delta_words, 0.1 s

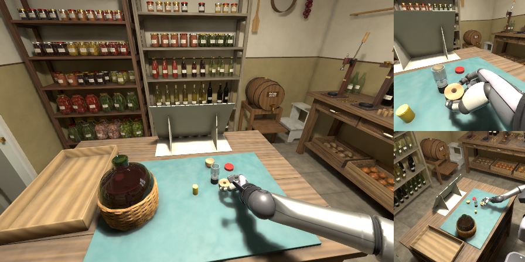R 106 470 445, -64 62 45, 58 1 81, 22, tips 13 15 104, 13 62 105, 5 37 58, -8 34 51. Base. Camera 535, 0 48 88, 100 0 0

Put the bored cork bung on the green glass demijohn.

R left 33 up 49 near 13 ccw 3 close 15t501514497i501486497m500500498r500500498 B500500500
